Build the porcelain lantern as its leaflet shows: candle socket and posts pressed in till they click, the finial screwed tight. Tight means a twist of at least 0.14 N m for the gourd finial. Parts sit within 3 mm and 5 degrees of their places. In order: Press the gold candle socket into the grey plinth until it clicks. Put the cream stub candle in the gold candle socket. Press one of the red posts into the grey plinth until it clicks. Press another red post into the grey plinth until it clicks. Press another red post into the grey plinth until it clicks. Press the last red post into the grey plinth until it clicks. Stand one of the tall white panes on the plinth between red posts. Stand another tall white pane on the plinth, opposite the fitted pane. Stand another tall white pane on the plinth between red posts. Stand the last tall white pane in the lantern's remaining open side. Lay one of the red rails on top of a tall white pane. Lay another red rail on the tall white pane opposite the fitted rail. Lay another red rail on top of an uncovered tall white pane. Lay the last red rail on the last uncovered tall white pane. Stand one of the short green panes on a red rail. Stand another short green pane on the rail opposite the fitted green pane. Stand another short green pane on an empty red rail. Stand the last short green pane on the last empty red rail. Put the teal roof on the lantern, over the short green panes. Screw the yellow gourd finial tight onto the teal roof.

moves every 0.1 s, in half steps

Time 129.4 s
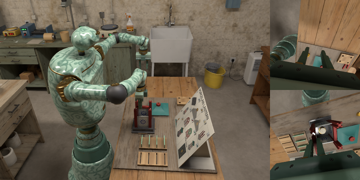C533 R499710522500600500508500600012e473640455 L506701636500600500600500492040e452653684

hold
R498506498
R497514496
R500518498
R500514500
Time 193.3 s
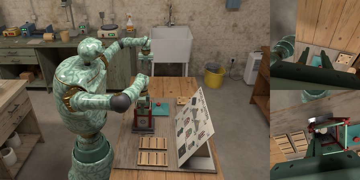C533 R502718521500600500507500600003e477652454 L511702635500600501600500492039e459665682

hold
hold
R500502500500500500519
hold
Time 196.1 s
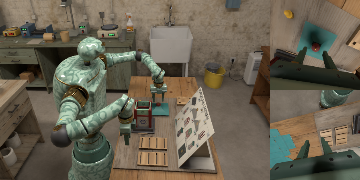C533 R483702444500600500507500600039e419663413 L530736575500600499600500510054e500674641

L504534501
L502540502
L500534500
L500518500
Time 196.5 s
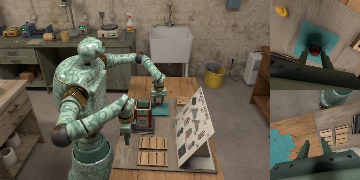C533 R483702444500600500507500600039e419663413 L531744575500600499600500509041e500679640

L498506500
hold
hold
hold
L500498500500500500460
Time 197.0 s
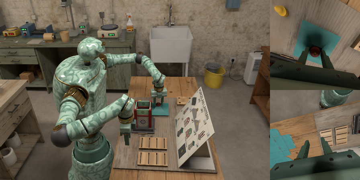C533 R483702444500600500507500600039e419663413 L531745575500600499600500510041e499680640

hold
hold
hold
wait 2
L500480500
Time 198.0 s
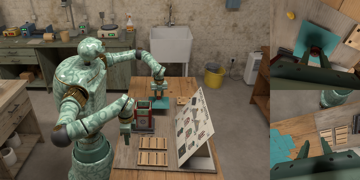C533 R483702444500600500508500600039e419663413 L531727575500600499600500510031e500671641

L497392493
L492394481
L487400466
L481412444
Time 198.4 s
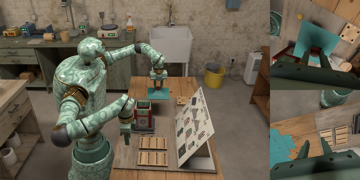C533 R483702444500600500507500600039e419663413 L529708571500600499600500510031e499657637

L476428425
L471446410
L468462404
L466470405
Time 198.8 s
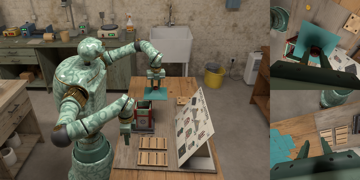C533 R483702444500600500508500600039e419663413 L523695550499600500600501510031e501647621

L469476412
L478494439
L488512468
L496514491
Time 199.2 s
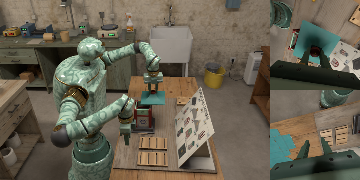C533 R483702444500600500507500600039e419663413 L519695538500600500600500510031e501645609

hold
L498498500
hold
hold
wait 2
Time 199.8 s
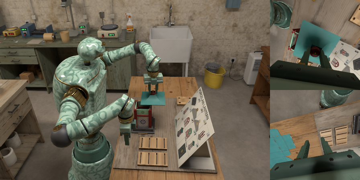C533 R483702444500600500507500600039e419663413 L519696538500600499600500510031e501645609

L480500493
L461502485
L447504479
L441504479
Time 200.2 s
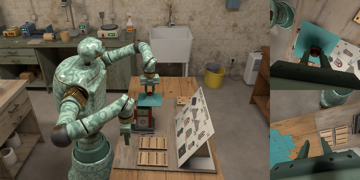C533 R483702444500600500508500600039e419663413 L512697535500600499600500510031e500644608

L447506479
L458508483
L474512491
L487514496
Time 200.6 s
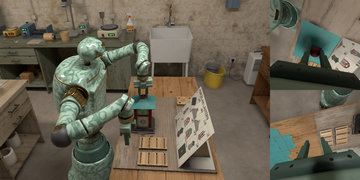C533 R483702444500600500507500600039e419663413 L503699532500600499600500510031e500643605

L498514500
L500514502
L498514500
L498512500
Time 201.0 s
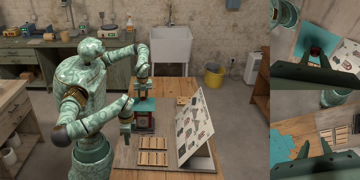C533 R483702444500600500507500600039e419663413 L502703532500600499600500510031e501645605

hold
hold
hold
L500502500500500500517
hold
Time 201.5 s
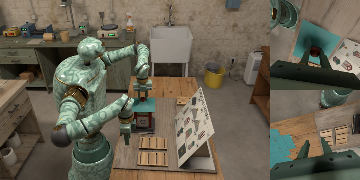C533 R483702444500600500507500600039e419663413 L502703532500600499600500510031e501646605

hold
hold
L498494500
L498476500
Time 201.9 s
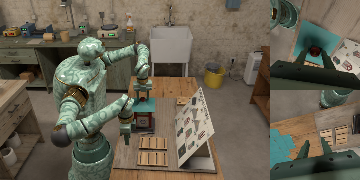C533 R483702444500600500507500600039e419663413 L502703532500600500600500510048e501646605

L499460504
L497460527500496500500
L494474554500490500500
L492512577500488500500
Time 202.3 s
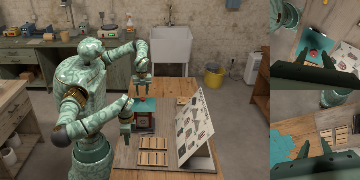C533 R483702444500600500507500600039e419663413 L502696540500600499599500514048e499641611

L493546591500486500500
L493562595500484500500
L492564597502484500500
L489564596502486502500
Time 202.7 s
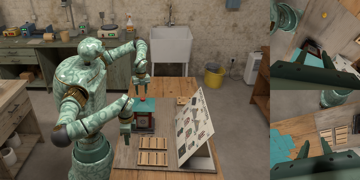C533 R483702444500600500507500600039e419663413 L501708558501600499597500524048e499647631

L491562593502486502500
L491564595502486500500
L491564595500484500500
L491564595500484500500
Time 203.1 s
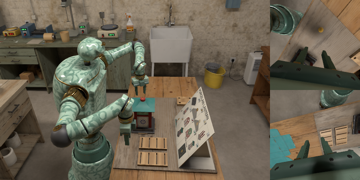C533 R483702444500600500507500600039e419663413 L499724581500600499593500536048e493657651

L491564591502486500500
L491570573502490502500
L495574552502492502500
L499562527
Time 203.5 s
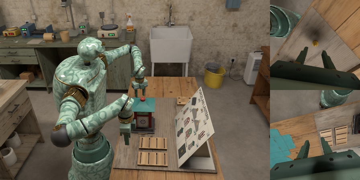C533 R483702444500600500508500600039e419663413 L498738594500600500590501543048e484668664

L498546511
L498524502
hold
hold
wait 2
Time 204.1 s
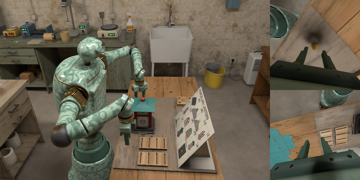C533 R483702444500600500507500600039e419663413 L497744596500600500590500543048e484671665

L500516498500500498490
L500532498500500498489
L498540498
L498540498
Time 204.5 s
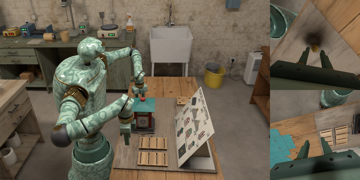C533 R483702444500600500507500600039e419663413 L497750595500600500590500543037e485675664

L498536500
L500528500
L500516500
hold
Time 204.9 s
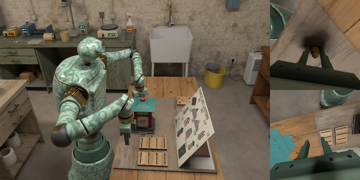C533 R483702444500600500507500600039e419663413 L497756595500600500590500543037e485678663

hold
L498500500500498500463
hold
hold
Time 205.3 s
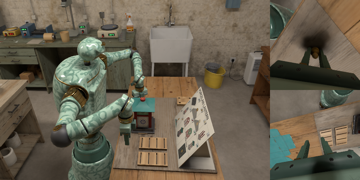C533 R483702444500600500507500600039e419663413 L497756595500600500590500544027e485678663

hold
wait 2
L500476500
L500448500
L500418498
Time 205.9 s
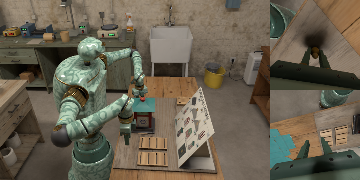C533 R483702444500600500507500600039e419663413 L497751595501600500590499544027e485675664

L500396492
L503392471500492502500
L504396446500480502500
L506408426500466502500
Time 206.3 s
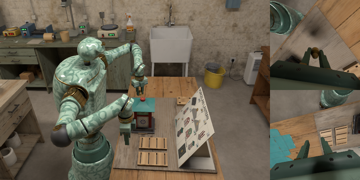C533 R483702444500600500508500600039e419663413 L498729589500600500587500550027e487662660

L508418411500454500500
L507428405500450500500
L506432401500452500500
L508434401498452500500
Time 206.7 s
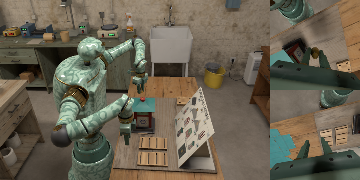C533 R483702444500600500508500600039e419663413 L499714572500600501567499574027e495645640

L508434401498452500500
L508434401498454500500
L508436401498454498500
L508436403500454498500
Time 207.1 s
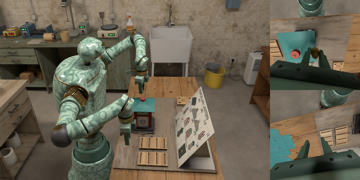C533 R483702444500600500508500600039e419663413 L501698547499600501532500595027e494632618

L507442409500458500500
L504470434498470500500
L503498463498482498500
L504506487498492498500
